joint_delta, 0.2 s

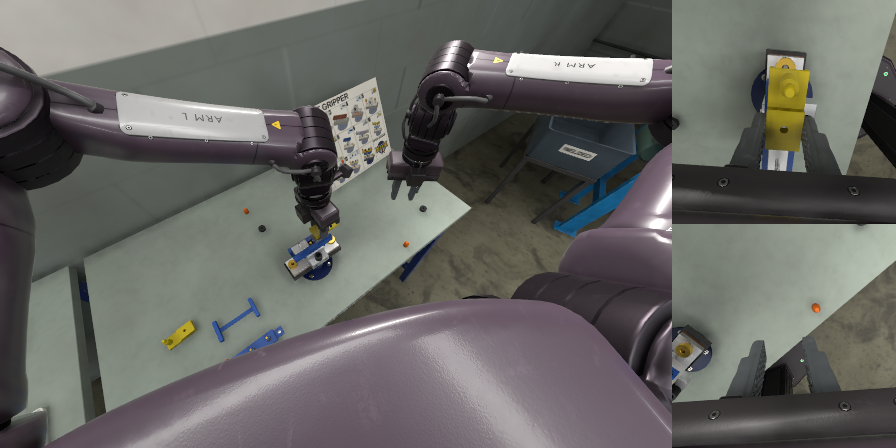R joints 123 61 -123 113 -80 12 -22, 434 -301 231, -1 0 -100, -34 -94 0, 33. L joints 111 -2 -114 92 -64 19 -66, 425 -72 189, 1 0 -100, -94 -34 0, 31. Torso joints 801. Base. Camera 124 -24 678, 52 -16 -84, -30 -96 0

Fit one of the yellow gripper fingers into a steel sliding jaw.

R500500500501500500501500 L496499497499504495500469 B500500500
